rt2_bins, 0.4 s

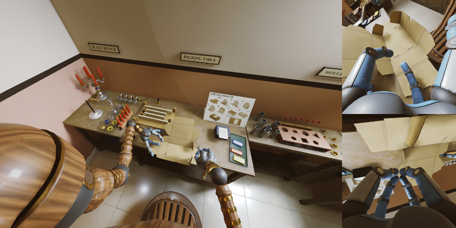R 508 -110 924, 70 24 -67, 42 62 66, 10, tips 0 -15 179, 15 0 179, 0 15 179, -15 0 179. L 540 231 847, -12 -88 -47, -96 -1 28, 195, tips 0 141 161, 35 0 179, 0 -140 161, -20 0 179. Base. Camera 110 21 1755, 64 16 -75, 24 -97 0

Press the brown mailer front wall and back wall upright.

0 128 128 128 128 128 128 241 128 128 128 128 128 128 128 128 128 128 128 128 128 88 122 128 126 128 0 128 128 129 128 128 128 128 128 128 128 128 128 128 128 128
